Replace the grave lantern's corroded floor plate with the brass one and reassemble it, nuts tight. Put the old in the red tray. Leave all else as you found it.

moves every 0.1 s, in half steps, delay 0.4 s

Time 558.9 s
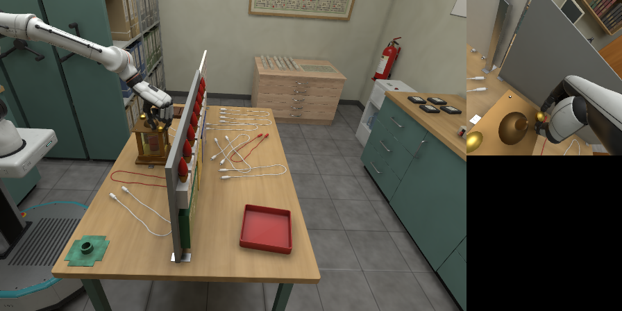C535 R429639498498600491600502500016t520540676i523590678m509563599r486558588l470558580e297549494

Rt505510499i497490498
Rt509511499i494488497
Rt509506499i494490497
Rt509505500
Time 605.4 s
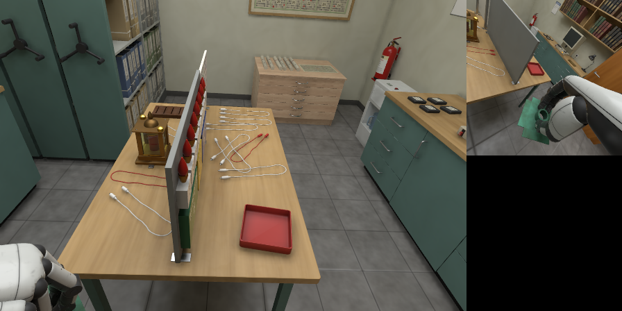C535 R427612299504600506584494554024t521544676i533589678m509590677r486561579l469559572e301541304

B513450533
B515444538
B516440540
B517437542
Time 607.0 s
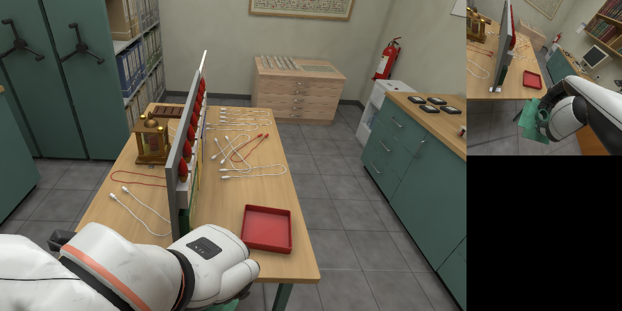C535 R491612310501600507558494581024t521544676i533589678m509590677r486561579l469559572e372541268

B508477512
B511468516
B515460520
B518453524
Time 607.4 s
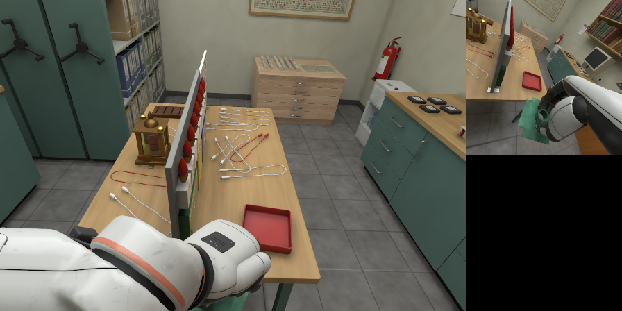C535 R494612312501600507556494582024t521544676i533589678m509590677r486561579l469559572e377541267

B520447528
B521443530
B522440531
B524438533
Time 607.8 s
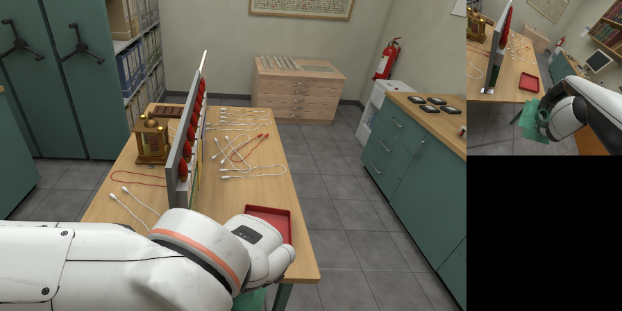C535 R505612315501600507553493585024t521544676i533589678m509590677r486561579l469559572e390541265

B524437534
B524437533
B523439531
B521443529
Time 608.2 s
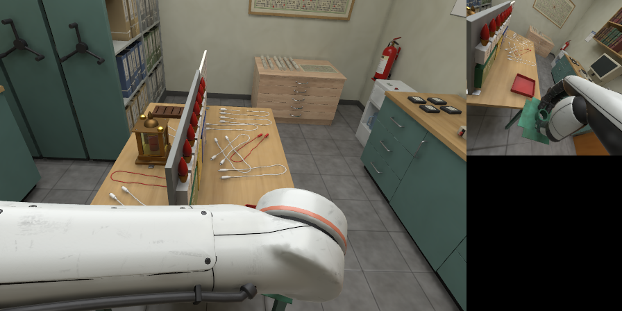C535 R526612324500600507545494589024t521544676i533589678m509590677r486561579l469559572e416541264

B520448528
B518453525
B514461520
B511469516
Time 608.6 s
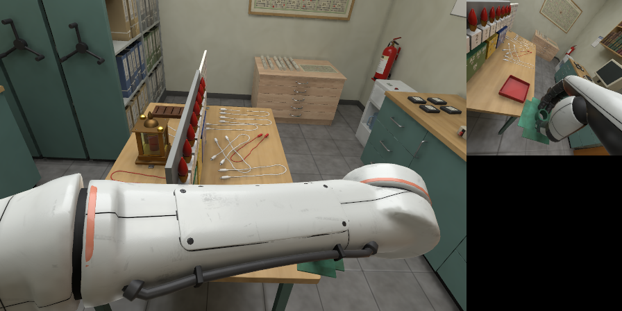C535 R548612337500600507536494593024t521544676i533589678m509590677r486561579l469559572e444541266

B508477512
B505486508
B502494503
hold
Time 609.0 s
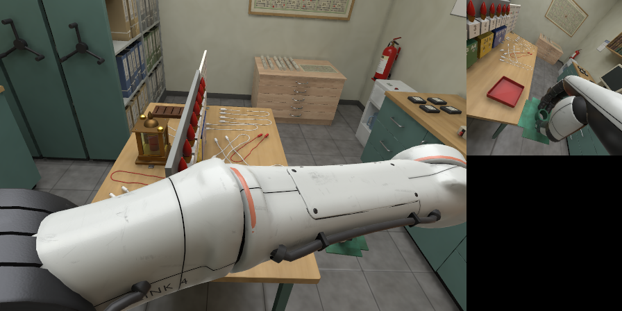C535 R563612348499600507528494596024t521544676i533589678m509590677r486561579l469559572e465541269

hold
hold
R498498501
R495504508500494500500
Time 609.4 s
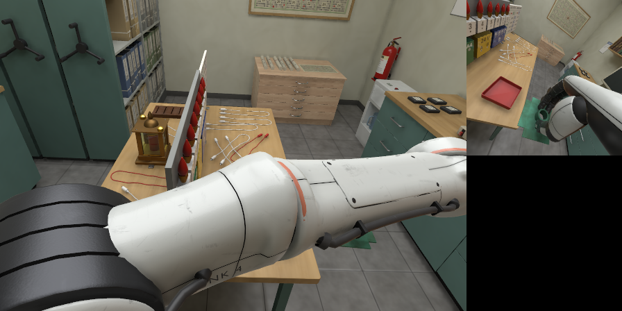C535 R568612351499600507526494596024t521544676i533589678m509590677r486561579l469559572e472541270

R491512515500488500500
R483526527500478500500
R477536535500470500500
R475542539500468500500
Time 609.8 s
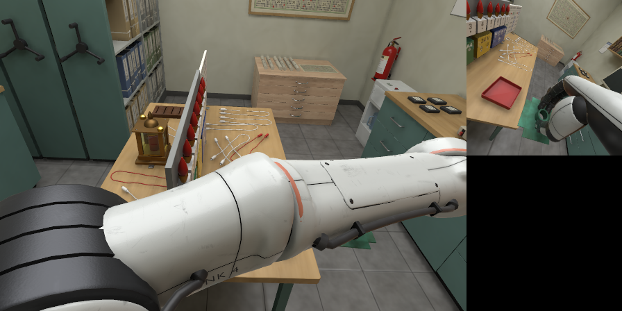C535 R568612351499600507526494596024t521544676i533589678m509590677r486561579l469559572e472541270

R476542541501466502500
R474540542501466502500
R474540542503466501500
R473542540503466501500
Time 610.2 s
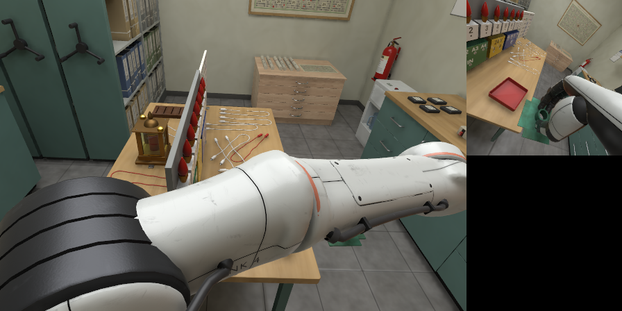C535 R564618357498600506510494599024t521544676i533589678m509590677r486561579l469559572e477541272

R473542540501466502500
R473540540501466502500
R474540542503466501500
R475540539503468501500
